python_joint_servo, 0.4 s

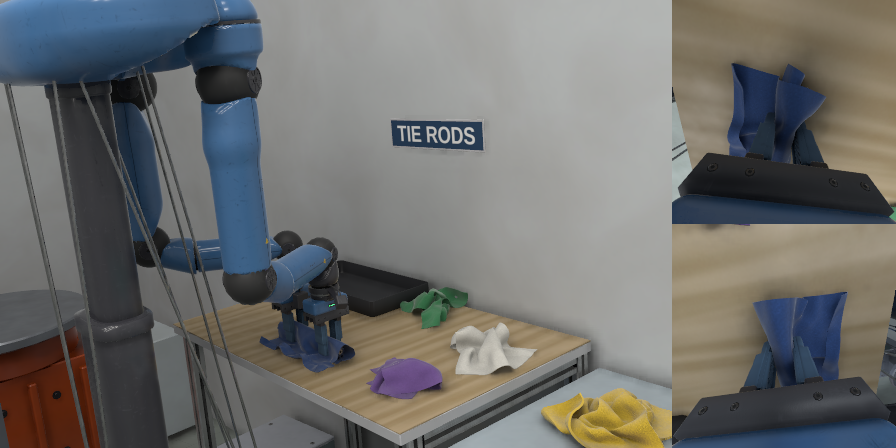R joints -30 -8 97 0 -89 -59, 347 -65 882, 0 0 -100, -100 2 0, 27. L joints -28 -8 97 0 -89 -63, 349 72 879, 0 1 -100, 100 -2 0, 26. Torso joints 845. Base. Camera -632 -1452 1544, 58 78 -22, 79 -61 -9
right.servo_j([-0.516, -0.131, 1.692, -0.003, -1.559, -1.034])
right.gripper.move(0.027)
left.servo_j([-0.493, -0.134, 1.688, -0.006, -1.555, -1.098])
left.gripper.move(0.026)
torso.move(0.845)
base.move(0.000, 0.000, 0.000)

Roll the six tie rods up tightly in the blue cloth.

right.servo_j([-0.512, -0.128, 1.702, -0.001, -1.575, -1.036])
right.gripper.move(0.021)
left.servo_j([-0.489, -0.131, 1.704, -0.006, -1.576, -1.100])
left.gripper.move(0.021)
